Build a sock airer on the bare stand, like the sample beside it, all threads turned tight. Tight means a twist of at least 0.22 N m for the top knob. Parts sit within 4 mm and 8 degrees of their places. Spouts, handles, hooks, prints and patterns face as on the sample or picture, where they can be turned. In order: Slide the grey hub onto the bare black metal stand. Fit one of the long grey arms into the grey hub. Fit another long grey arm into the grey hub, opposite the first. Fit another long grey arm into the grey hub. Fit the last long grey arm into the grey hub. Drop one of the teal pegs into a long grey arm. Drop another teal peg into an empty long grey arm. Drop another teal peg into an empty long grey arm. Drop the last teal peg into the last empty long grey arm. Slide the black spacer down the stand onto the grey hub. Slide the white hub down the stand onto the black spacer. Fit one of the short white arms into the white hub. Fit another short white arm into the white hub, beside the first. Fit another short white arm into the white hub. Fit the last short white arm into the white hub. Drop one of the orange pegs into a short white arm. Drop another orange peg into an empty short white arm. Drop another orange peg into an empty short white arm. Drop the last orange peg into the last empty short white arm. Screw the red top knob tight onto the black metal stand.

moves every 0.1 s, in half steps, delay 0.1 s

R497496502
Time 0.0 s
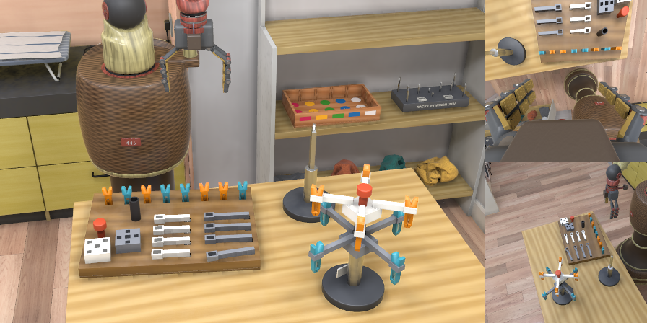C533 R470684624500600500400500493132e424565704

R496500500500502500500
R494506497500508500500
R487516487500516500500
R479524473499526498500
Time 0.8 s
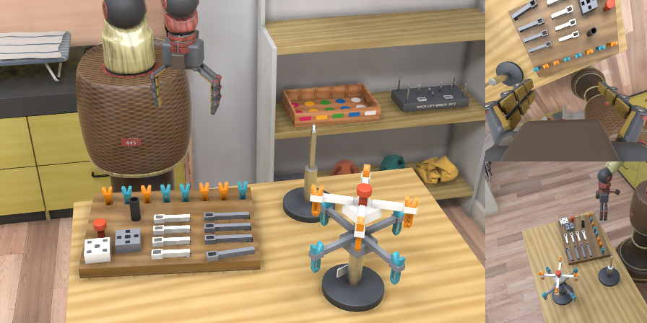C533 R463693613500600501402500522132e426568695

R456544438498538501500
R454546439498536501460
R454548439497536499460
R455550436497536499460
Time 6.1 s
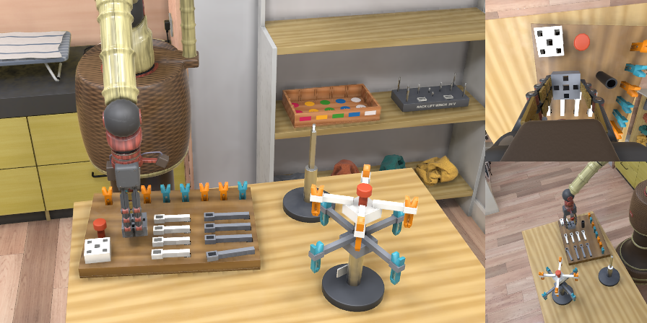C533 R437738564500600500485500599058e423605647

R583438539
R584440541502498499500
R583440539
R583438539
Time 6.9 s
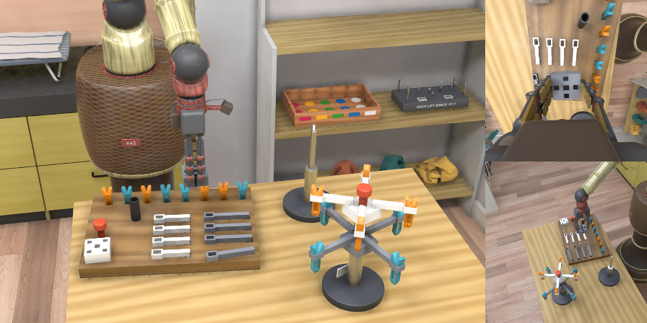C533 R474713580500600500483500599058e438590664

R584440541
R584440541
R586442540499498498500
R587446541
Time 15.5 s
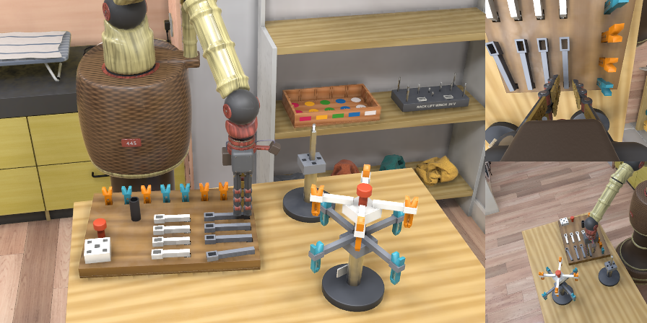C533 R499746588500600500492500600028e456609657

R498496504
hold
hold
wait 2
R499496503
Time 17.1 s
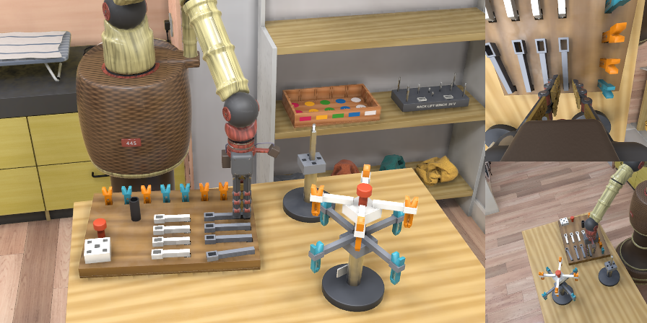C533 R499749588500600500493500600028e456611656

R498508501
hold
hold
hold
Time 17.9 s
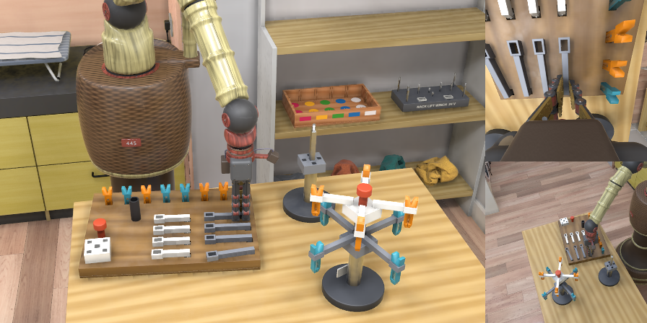C533 R498752588500600500493500600011e456613655

R498452501
R499440503
R506430506
R514424508500498500500
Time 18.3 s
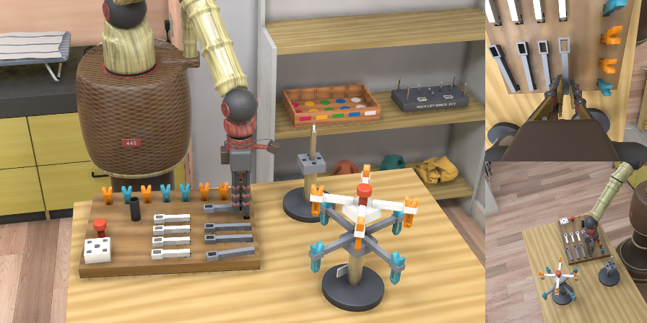C533 R498744588500600500493500600011e455607658

R532420516500494500500
R552422525500492500500
R566426533501494502500
R575432537503494501500
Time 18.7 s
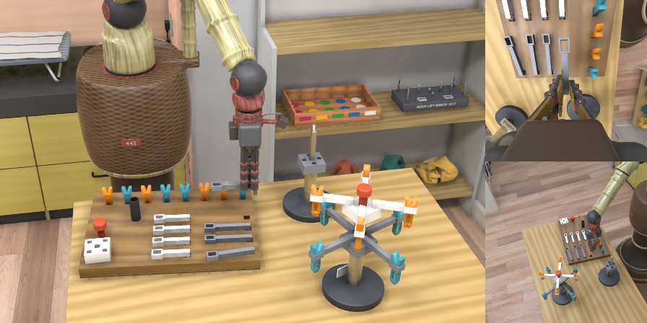C533 R505728591500600499490501599011e455600664

R578436538502494499500
R576444539502494499500
R572452536499492498500
R564468534500492500500
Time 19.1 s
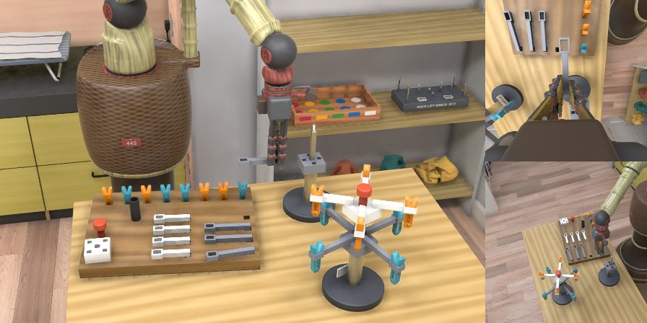C533 R522714599500600500485500599011e461596671

R550482526502492499500
R534496517502494499500
R518506510499496498500
R507510508499496498500
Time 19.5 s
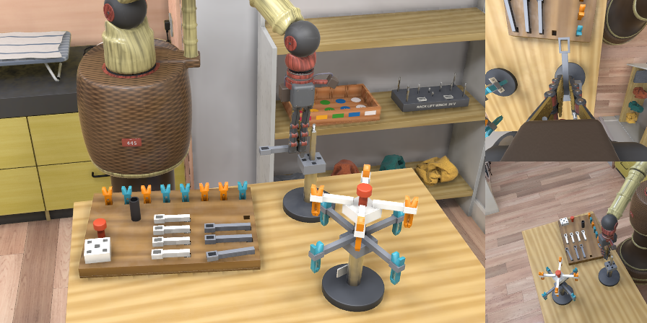C533 R534711605499600500480500598011e466598673

R501510506
R499508503
hold
hold
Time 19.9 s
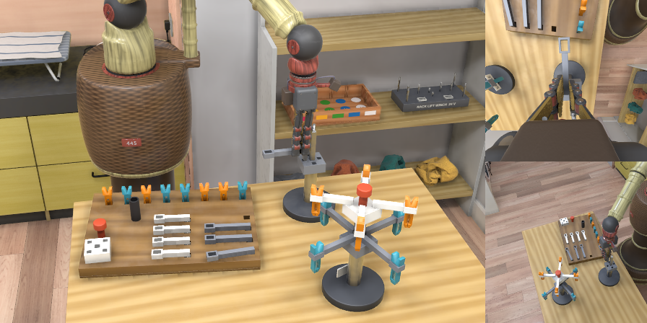C533 R535714606500600500478500598011e467599673

hold
hold
hold
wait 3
R496498514
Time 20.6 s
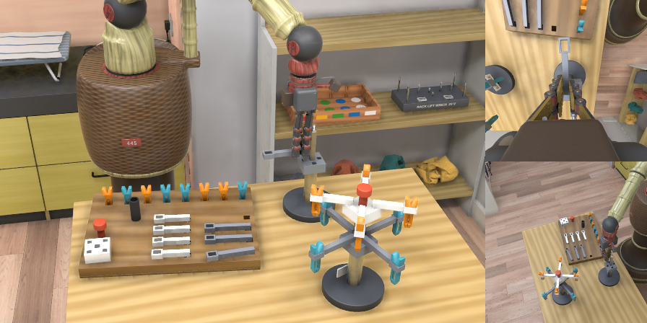C533 R535714606500600500478500598011e467599673

R496500521
R498500520
R498500513
R497504506
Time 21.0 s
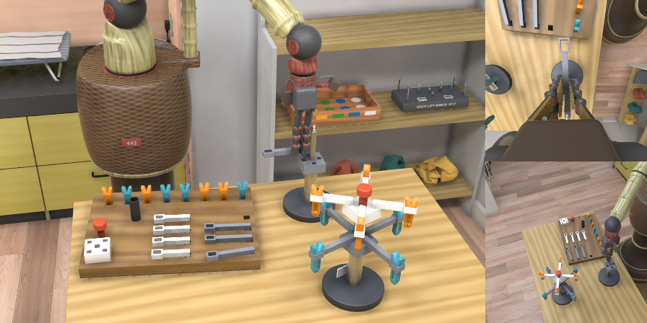C533 R535715609500600500478500598011e467598675

R498510504
R497516502
R497520502
R497520502
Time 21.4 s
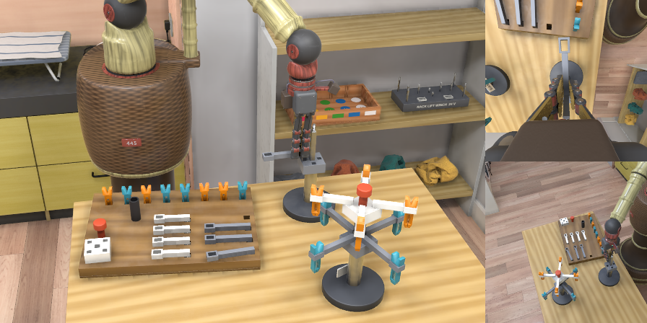C533 R535718609500600500478500598011e468599674

R498516504
hold
hold
R497498502
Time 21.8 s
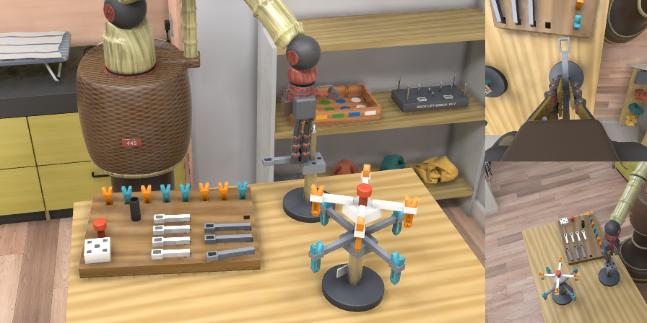C533 R535721609500600500478500598011e469600674

hold
hold
hold
R497498502500500500513
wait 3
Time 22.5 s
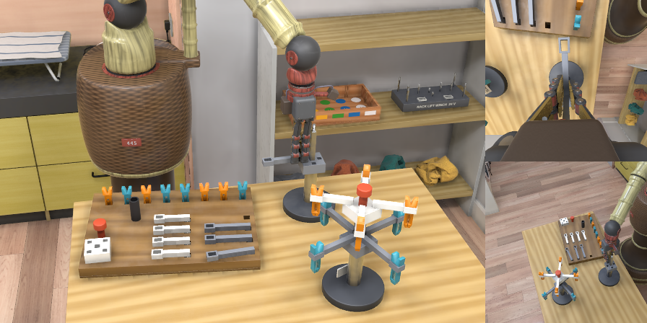C533 R535721609500600500478500598011e469601673

hold
hold
R499498503
hold
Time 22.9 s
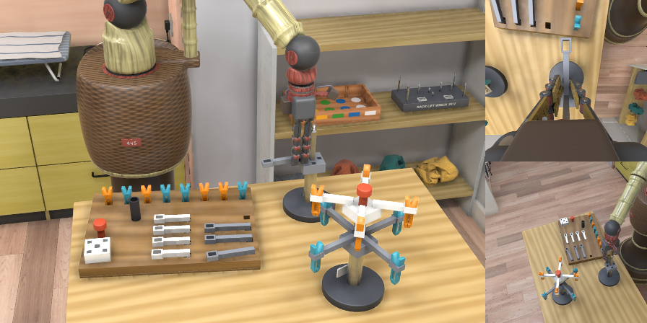C533 R535721609500600500478500598023e469600673

hold
hold
R498486504
R498474504
R498464501
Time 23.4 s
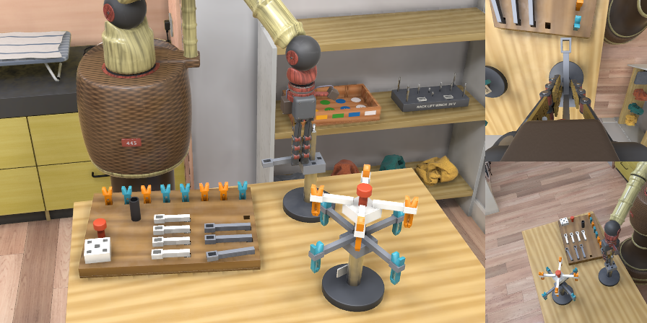C533 R535721609500600500478500598024e469600674

R496464500
R490472492
R486482480
R475494461
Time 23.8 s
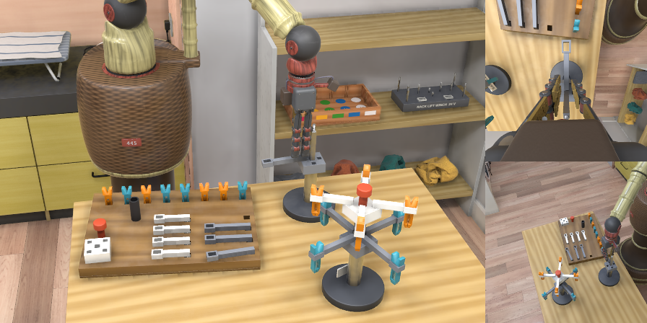C533 R534714608500600500478500598024e467598675

R464502442
R452512426
R448518419
R447526418
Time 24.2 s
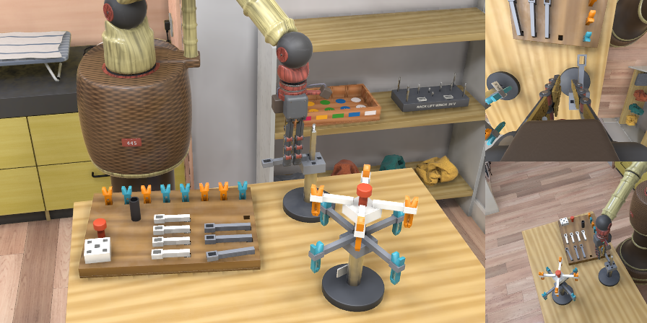C533 R528715596500600500478500598024e464601668

R448530419498500501503
R446536420
R447538422
R447542422
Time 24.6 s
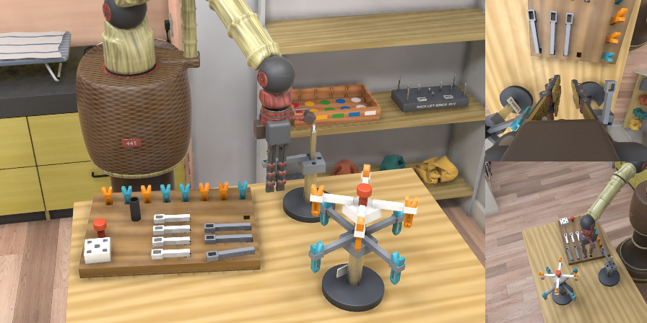C533 R517723578500600501478499598024e461610657

R451544425
R456544433
R462544444
R472542456
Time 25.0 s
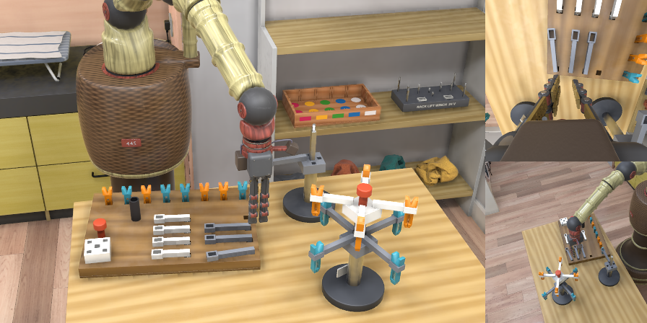C533 R507733561500600501478499598027e458623646

R478540471
R486534485
R491528493
R495520499
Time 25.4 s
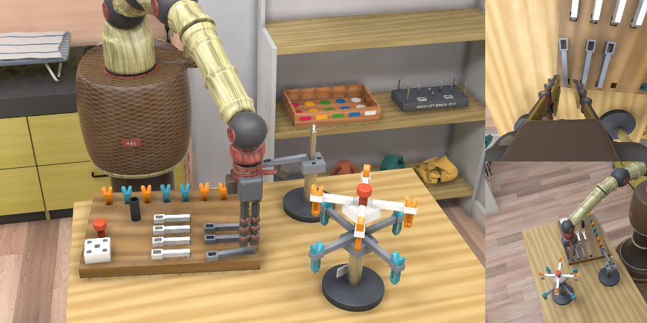C533 R503742553500600501478499598027e457633640

R497516502
hold
hold
hold
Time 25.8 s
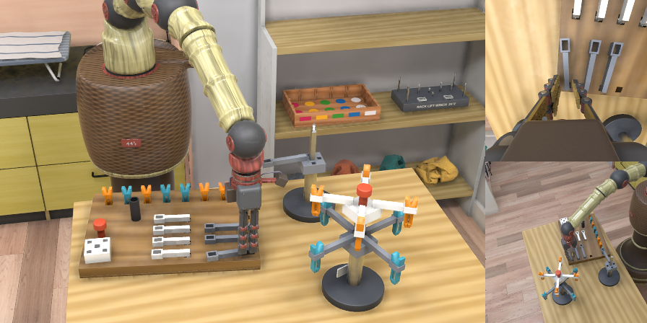C533 R502747553500600500478500598027e457636639

R498496504
hold
hold
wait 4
R496508505
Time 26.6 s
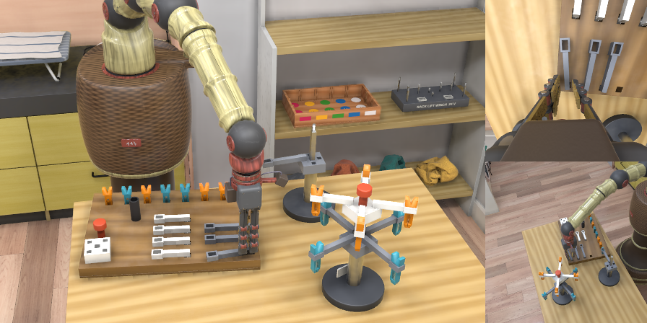C533 R502746553500600500478500598027e457636639

R494518506500498500479
R494524506
R497516502
R498508504
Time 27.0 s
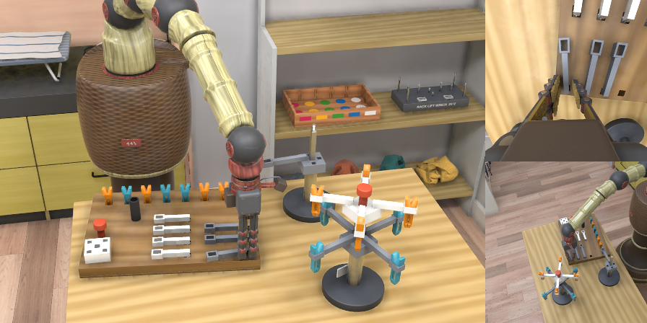C533 R502751553500600500477500597027e457638639

hold
hold
hold
hold
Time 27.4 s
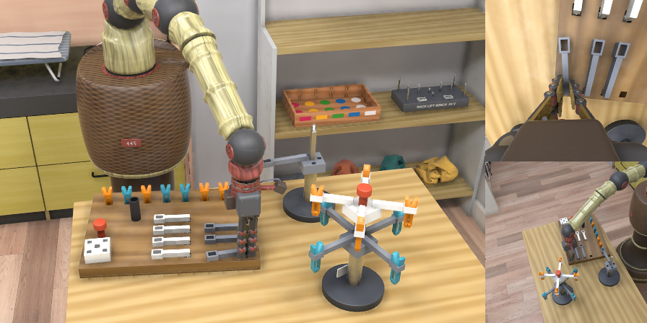C533 R502752553500600500477500597012e457638639

hold
R498482504
R498466504
R498452501
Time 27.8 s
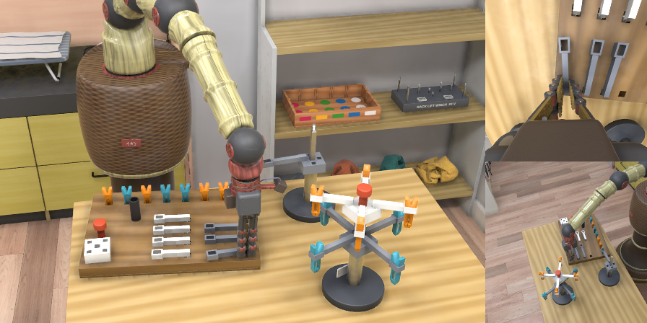C533 R502750553500600500477500597011e457638639

R498446501
R500446504500492500500
R502448508500484500500
R508452514500474500500
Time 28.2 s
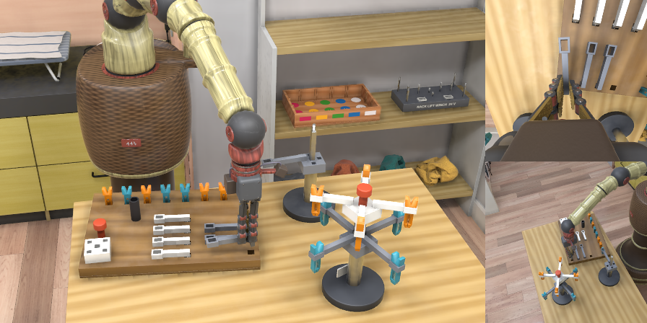C533 R502740554500600500473500596011e456632641

R514456520500466500500
R520458526500462500500
R521460527500462500500
R522460529502462499500
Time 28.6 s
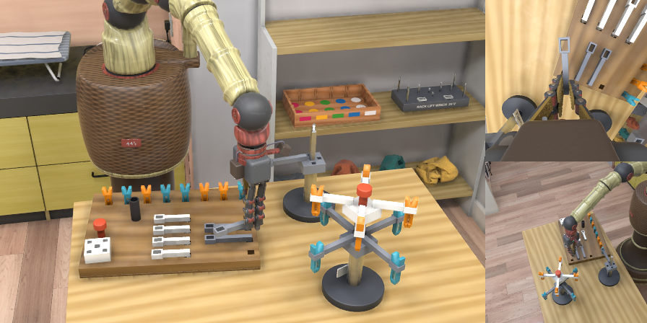C533 R506731557500600499450501587011e457625644

R522462529502462499500
R522462529500462500500
R522464529501462502500
R522464529501462502500
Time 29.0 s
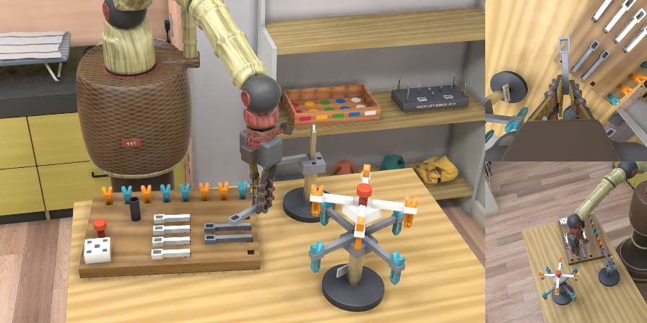C533 R511724563500600500427500569011e459619648

R522466526500462500500
R521464527500462500500
R520466530500462500500
R522464529500462500500
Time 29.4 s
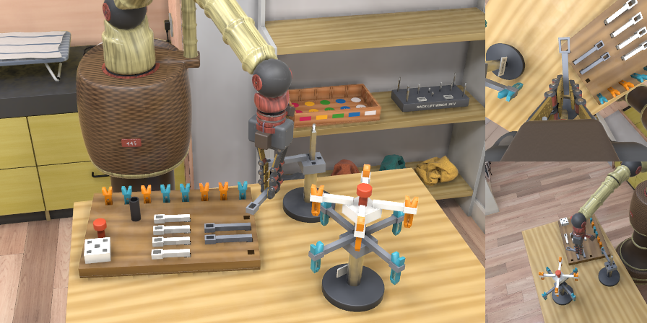C533 R516717569500600500411500545011e461614652

R522466529502462499500
R523466528502462499500
R522466526500462500500
R522466529500462500500
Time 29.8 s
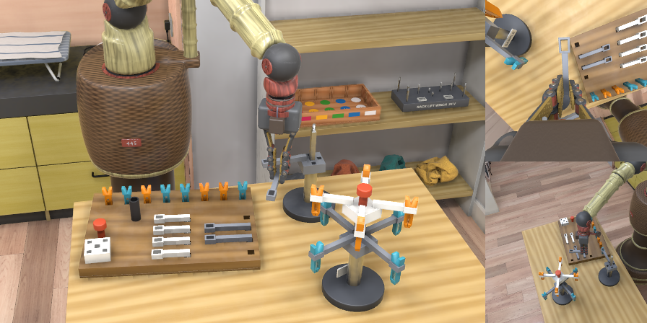C533 R522711575500600500402500518011e462610656

R520466530500462500500
R522464529500462500500
R521464527500462500500
R522468529500462500500
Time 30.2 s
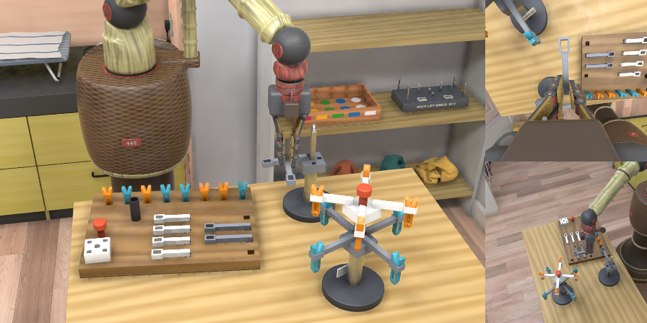C533 R527704581500600500401500489011e464606661

R522468529500462500500
R522466529500462500500
R521466527500462500500
R521466527500462500500
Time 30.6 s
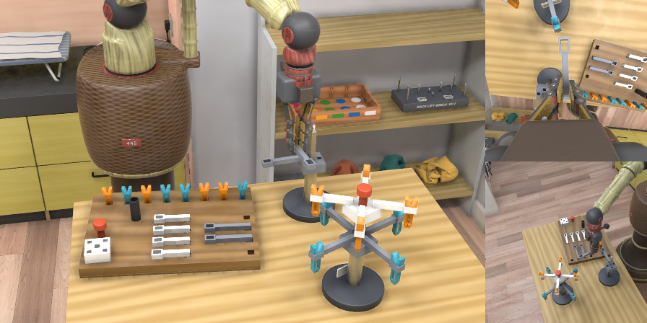C533 R532698586500600500408500461011e465603665

R521468527500462500500
R522468529502462499500
R523470528502462499500
R523470528500462500500
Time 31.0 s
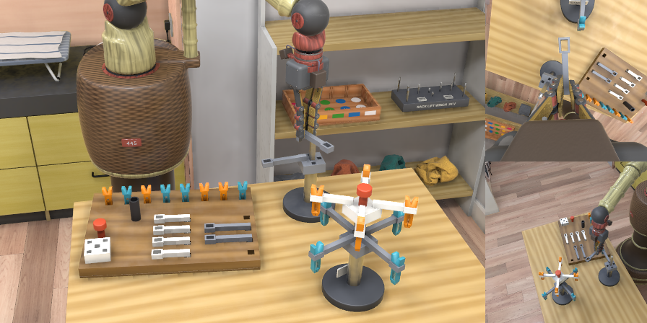C533 R537692592500600500423500437011e466600668

R522472529500462500500
R522472529500462500500
R522474529500462500500
R521476527500462500500
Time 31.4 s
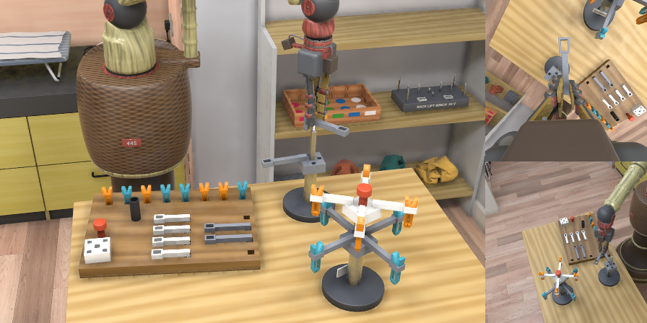C533 R542686598500600500444500417011e468599671

R522478529500462500500
R522484529500462500500
R519490528500462500500
R519498528500462500500
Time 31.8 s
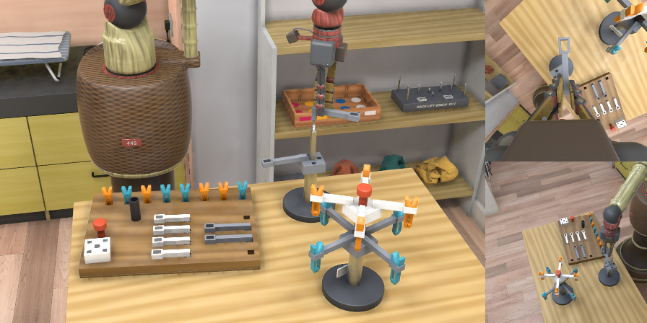C533 R548683603500600500470500405011e470598674

R521504527500462500500
R517518525500462500500
R514530520499462498500
R509544515499462498500
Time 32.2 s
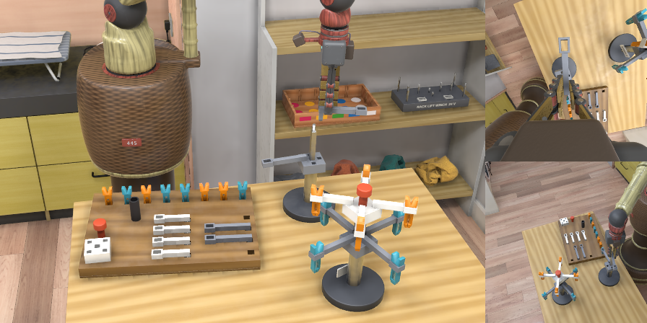C533 R552686608500600500498500400011e473598676

R504554511500466500500
R501566509500474500500
R499570505502484499500
R498564504
